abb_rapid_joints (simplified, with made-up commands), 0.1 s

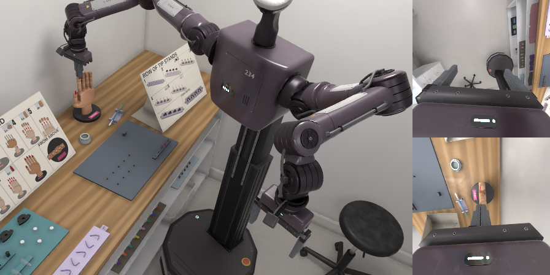R joints 1 102 -31 69 -65 21 -127, 304 -695 1089, 0 0 -100, 30 -95 0, 1. L joints -21 137 18 92 -77 43 114, 472 410 1325, 0 0 -100, 0 -100 0, 110. Torso joints 920. Base. Camera 1032 569 2064, -60 -44 -66, -69 71 15
T_ROB_R: MoveAbsJ [1.2,101.7,-31.3,68.8,-65.3,21.2,-127.2], v10, fine, tool0;
T_ROB_R: g_MoveTo 0.7;
T_ROB_L: MoveAbsJ [-21.4,137.4,18.3,91.6,-76.7,42.9,113.9], v10, fine, tool0;
T_ROB_L: g_MoveTo 110.0;
Set_torso [920.3];
Set_base [0.0,0.0,0.0];

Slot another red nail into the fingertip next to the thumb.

T_ROB_R: MoveAbsJ [1.9,101.8,-32.4,68.9,-64.8,21.9,-127.2], v50, fine, tool0;
T_ROB_R: g_MoveTo 17.7;
